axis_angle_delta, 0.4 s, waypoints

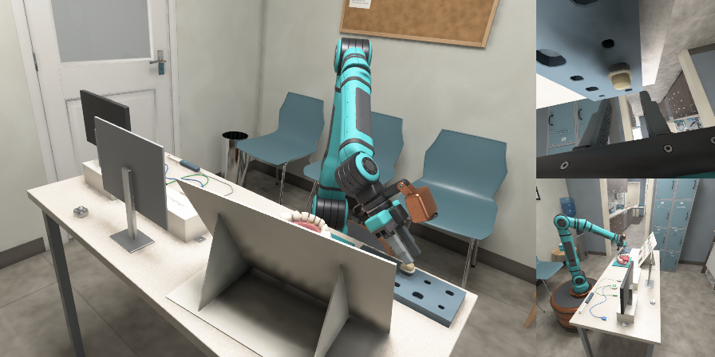R 537 351 69, 14 74 -66, -98 19 0, 37. Base. Camera 1334 379 569, -80 -42 -42, -49 87 7

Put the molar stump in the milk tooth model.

position: 0.0 0.0 -2.0; rotation: -0.09 -0.14 -0.99 0.6; gripper: 3.8
